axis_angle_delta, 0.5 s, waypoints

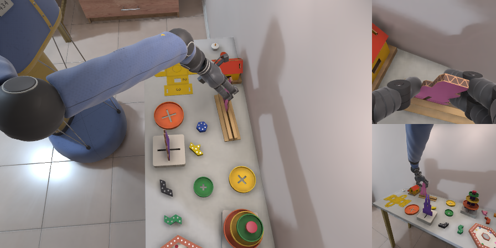R 945 -15 158, 55 23 -81, 54 -83 14, 30, tips 0 -27 176, 15 20 176, -15 31 178. Base. Camera 930 -605 1038, -11 40 -91, 97 24 -2

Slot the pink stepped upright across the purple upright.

position: -0.4 -0.7 4.9; rotation: 0.00 -0.14 -0.99 0.5; gripper: 1.7; thumb: 0.0 0.2 0.0; index: 0.0 0.3 0.1; middle: 0.0 -0.9 -0.2
base: 0.0 0.1 0.0
